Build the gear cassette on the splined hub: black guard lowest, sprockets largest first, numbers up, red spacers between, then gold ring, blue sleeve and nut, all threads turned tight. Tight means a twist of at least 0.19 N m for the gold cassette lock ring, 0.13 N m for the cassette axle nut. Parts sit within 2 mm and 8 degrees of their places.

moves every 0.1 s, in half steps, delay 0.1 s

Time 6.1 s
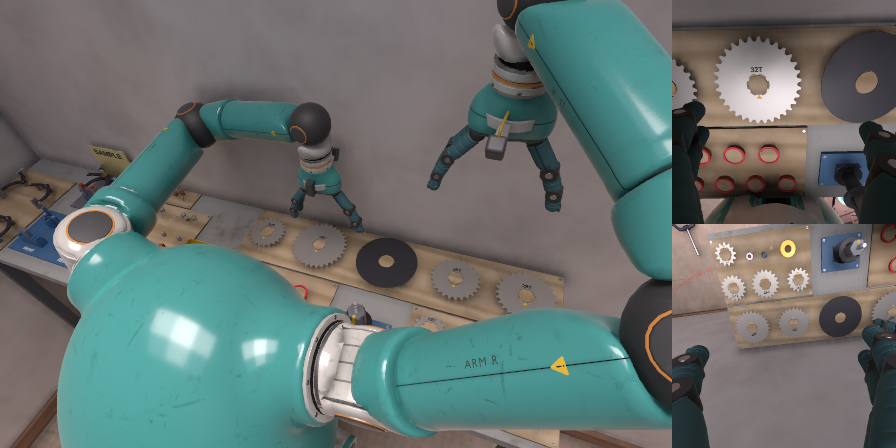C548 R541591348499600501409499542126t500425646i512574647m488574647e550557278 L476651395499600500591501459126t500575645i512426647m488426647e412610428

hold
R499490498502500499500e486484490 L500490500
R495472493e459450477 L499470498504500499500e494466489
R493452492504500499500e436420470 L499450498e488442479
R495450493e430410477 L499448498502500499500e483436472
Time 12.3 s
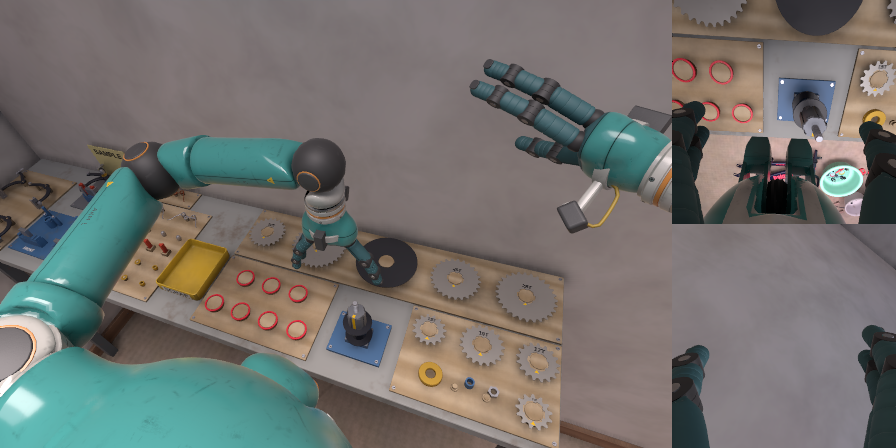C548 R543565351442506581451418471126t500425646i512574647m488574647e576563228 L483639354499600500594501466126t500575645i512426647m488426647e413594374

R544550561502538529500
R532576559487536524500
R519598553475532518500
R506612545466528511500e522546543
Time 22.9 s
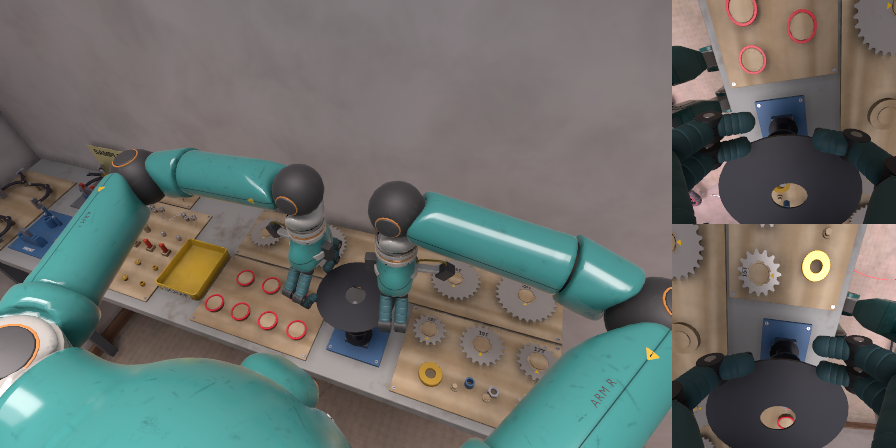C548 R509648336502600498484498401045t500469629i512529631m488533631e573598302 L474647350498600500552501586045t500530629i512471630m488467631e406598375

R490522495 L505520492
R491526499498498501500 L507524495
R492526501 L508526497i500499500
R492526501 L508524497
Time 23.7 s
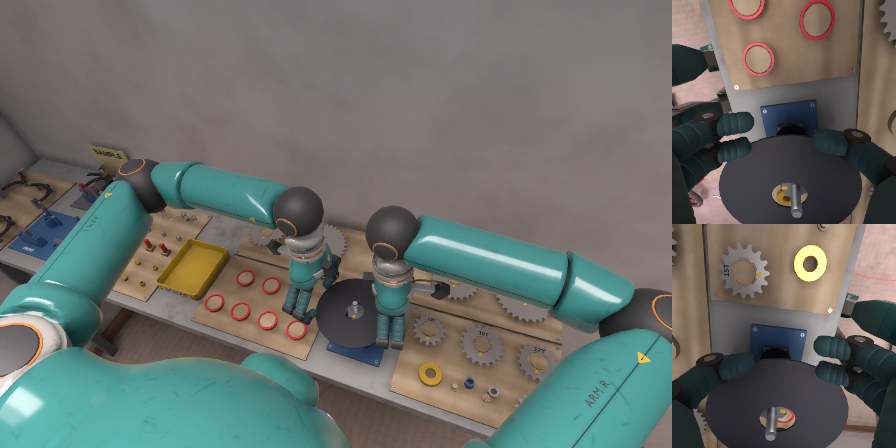C548 R508656334503600497483497401046t500469630i512530631m488532631e573603302 L473656348498600499552502585045t500531629i512470630m488467631e405603375

hold
hold
R496502506 L510502503502500499500
R498504511501498504500 L513504506504500499500
L510502505
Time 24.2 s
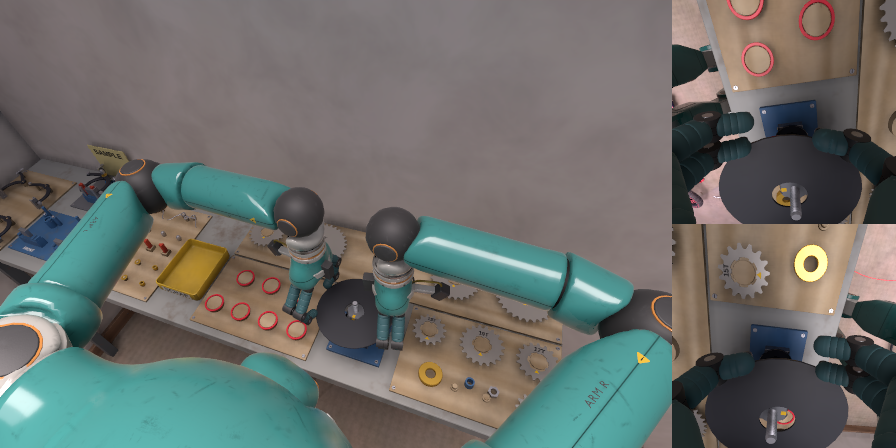C548 R508657334503600497483497401046t500468630i512530631m488532631e573603302 L474656348498600499552502585045t500531629i512470630m488467631e405603375

hold
R492500503 L508498499
hold
hold
R492502501501498502500 L508500497
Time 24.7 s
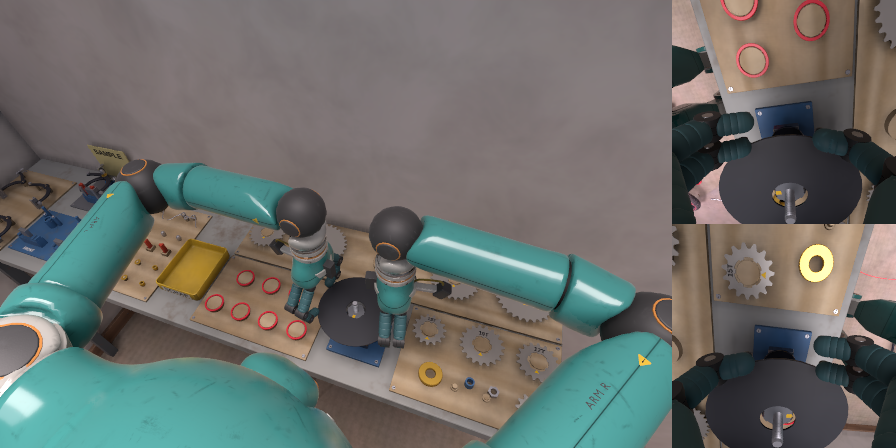C548 R509657335502600498483498401045t500469630i512530631m488532631e574604301 L474657349498600500552501585045t500531629i512470630m488467631e405603375

R492504501 L508502497502500499500
R492504501 L508502497
R492506501501498502500 L508502499
R492506501 L508506499
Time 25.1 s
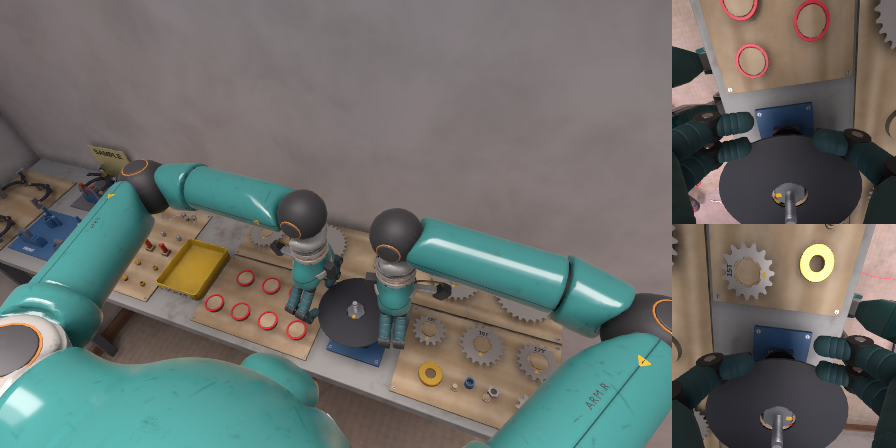C548 R509658335502600498483498401045t500469630i512530631m488532631e574604301 L474657349497600501552501585045t500531630i512470630m488467631e406604374

R492508501501498502500 L508508497
R492514501 L508512497
R492520501 L508520497
R492526503 L508526499
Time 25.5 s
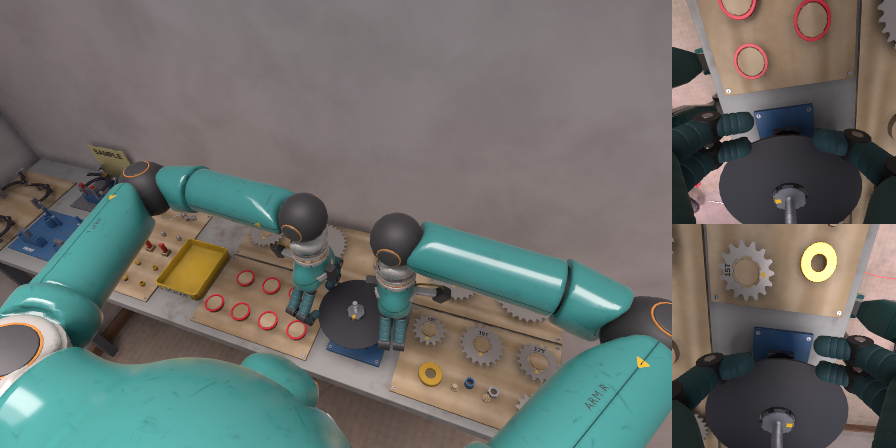C548 R509661335502600498483499401046t500469630i512530631m488532631e574606301 L474660349497600501552501585045t500531629i512470630m488467631e406605374

R492530503 L508528499
R492526501 L508526497
R492520501 L508520497
R492514501 L508512497
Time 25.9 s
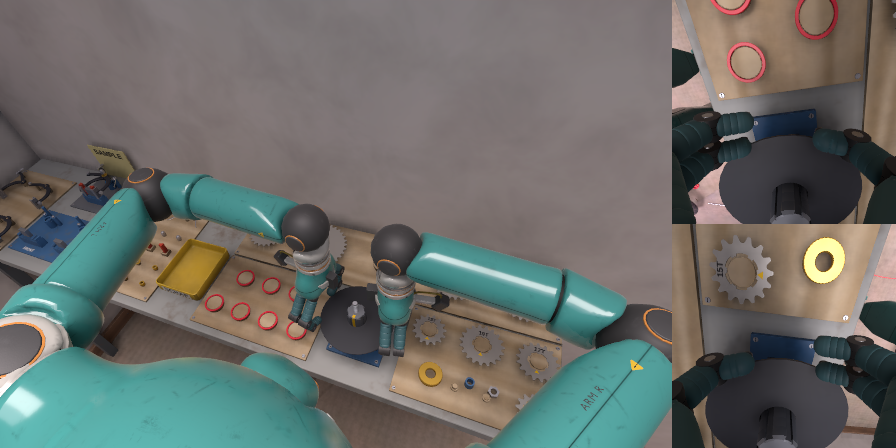C548 R509666335501600498484499401046t500469630i512530631m488532631e574609300 L474665349497600501552501585045t500531629i512470630m488467631e406608374

R494506502 L506506500
R498502501 L503502501
R503500497 L497498503
R509498495 L491496505
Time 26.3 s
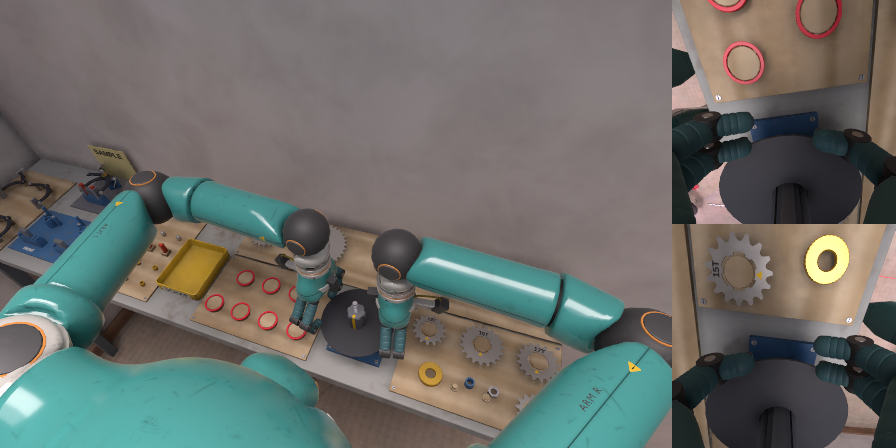C548 R509668335501600498484499401046t500469630i512530631m488532631e574610300 L474667349498600501552500585045t500531629i512470630m488467631e405609374

R513496495500500500500 L488496507m500502500
hold
hold
hold
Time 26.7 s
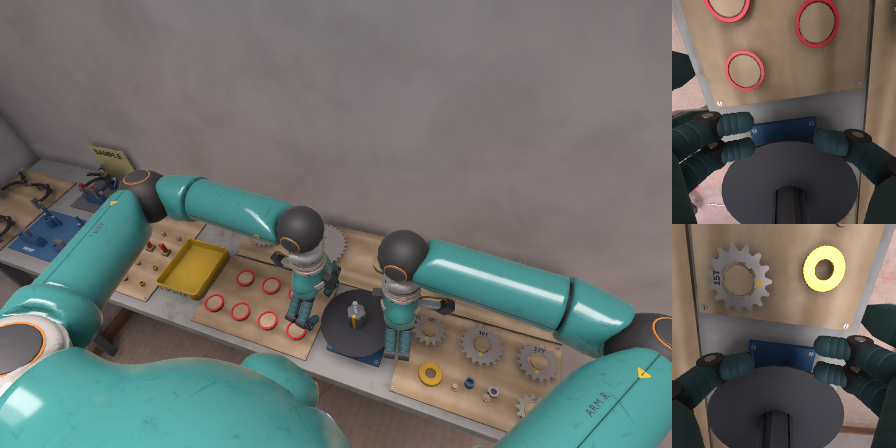C548 R511668334501600499484499401044t500469630i512530631m488530630e576610298 L472667350498600501552500585044t500531629i512470630m488470630e403609374

R501480502 L499482503
R502460510 L500464511
R505464543 L504468541
R507480576 L507482572
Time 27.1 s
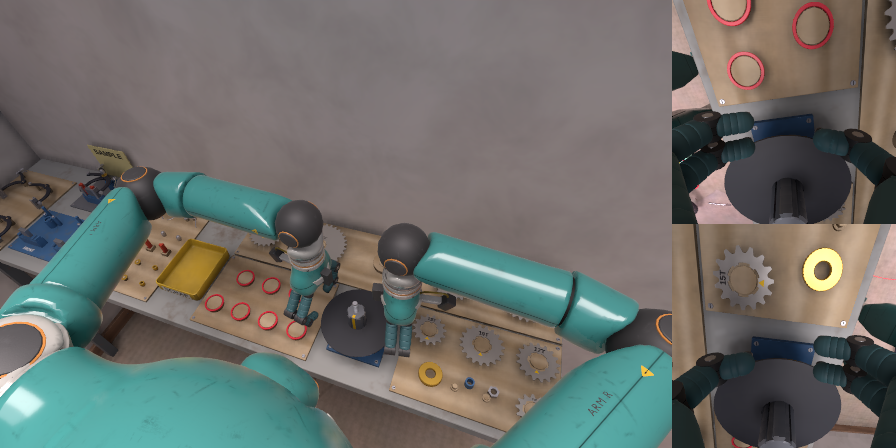C548 R511663335501600499484499401044t500469630i512530631m488530630e575607298 L472663351498600501552500585044t500531629i512470630m488470630e403607375

R510492597 L510492592
R507498600 L507498595
R488508596503500501500 L494506594499500498500
R469514590 L477512589
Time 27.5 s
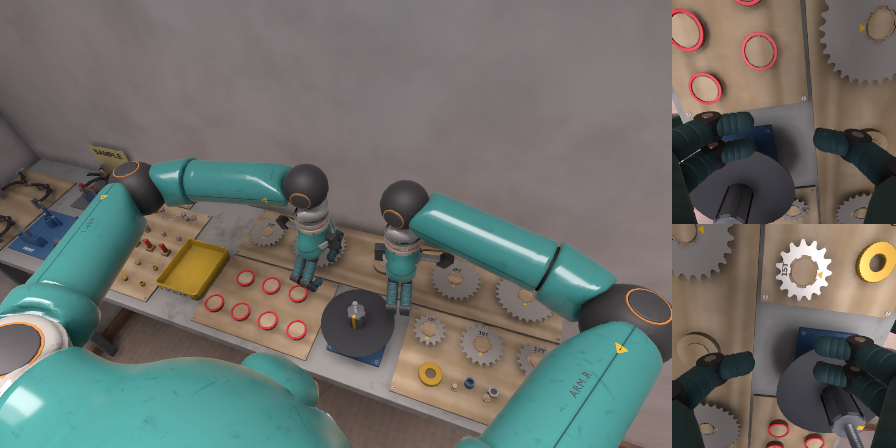C548 R513661354501600498484498401044t500469630i512530631m488530630e569606307 L474660369498600500552501585044t500531629i512470630m488470630e401604375

R450520584 L460520583
R439526578e423506558 L447524577
R433528573 L442528574
R435526573 L441526573
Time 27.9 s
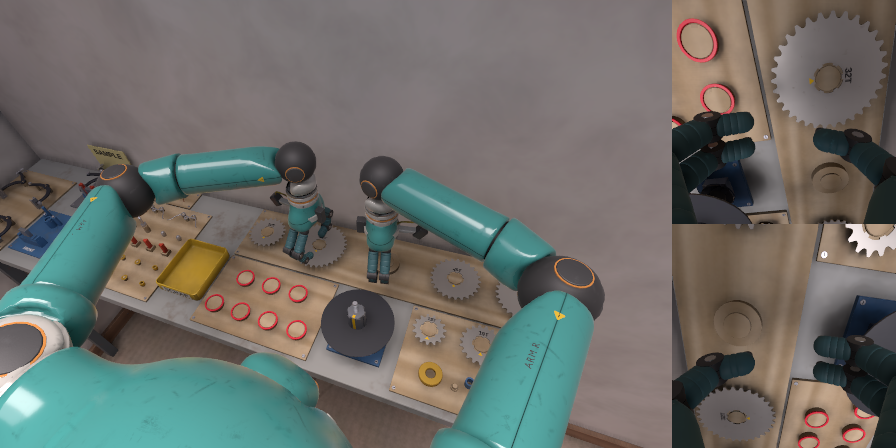C548 R503665373500600498484498401044t500469630i512530631m488530630e554608319 L466664388499600500552501585044t500531629i512470630m488470630e394606375

R438526570 L444526567500500500500
R443524566 L451524563
R457518550 L462518548
R472512534 L474512533
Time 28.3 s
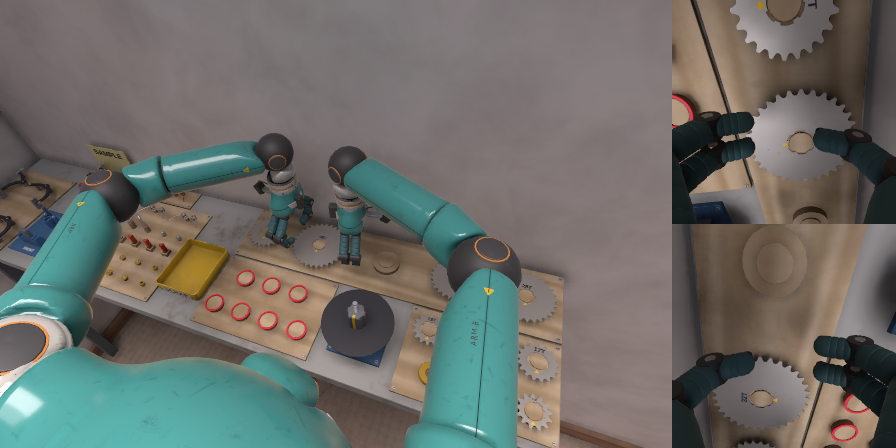C548 R489671388500600498484498401044t500469630i512530631m488530630e534610329 L454670403499600499552501585044t500531629i512470630m488470630e387608374

R487506516 L487504516
R495502504
L502500499
hold
